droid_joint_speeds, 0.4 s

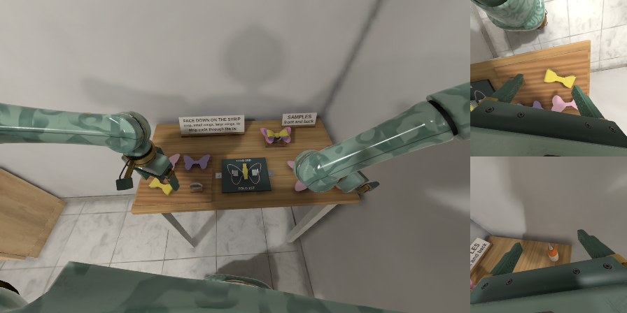R joints 109 20 -141 117 103 -128 30, 456 -293 139, 44 -76 -48, -86 -50 0, 110. L joints 100 60 -118 124 100 -80 75, 375 266 83, -1 -1 -100, 24 97 -1, 97. Torso joints 337. Base. Head 7 53. Camera 140 9 559, 60 7 -80, 12 -99 0

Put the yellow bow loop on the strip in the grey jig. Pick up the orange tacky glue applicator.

[0.00, 0.00, 0.00, 0.00, 0.00, 0.00, 0.00, 0.00, -0.15, 0.17, -0.01, -0.16, -0.13, 0.15, -0.36, 0.12, 0.000, 0.000, 0.000, 0.000, 0.00, 0.00]
